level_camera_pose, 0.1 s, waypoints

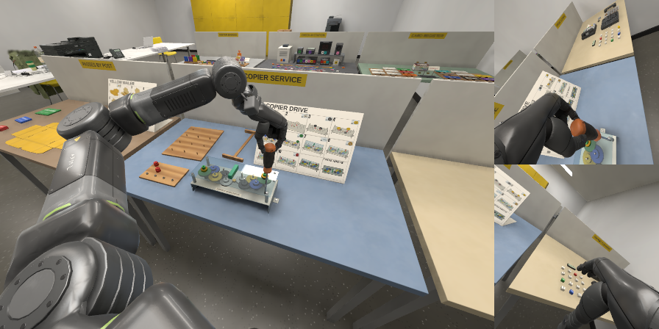R 566 367 -19, 24 91 35, 51 -42 75, 96, tips 15 -12 123, 21 106 124, 4 106 125, -13 107 122, -28 104 102. L 60 302 433, -1 100 0, -96 -1 -29, 12, tips 15 -26 124, 16 -61 125, 7 -45 62, -11 -43 56, -22 -42 51. Base. Head 37 38. Camera 590, -2 64 77, 100 3 0
R641592245524591535551458575096t500500500i500500500m500500500r500500500l500500500 L515575358499600500404499471012t500500500i500500500m500500500r500500500l500500500 B500500500 E500500

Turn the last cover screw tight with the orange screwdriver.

R641592245524590535550457575096 L516575358500600500401500516000t501490499i501509497m500500501r501500501l501501500 E498501
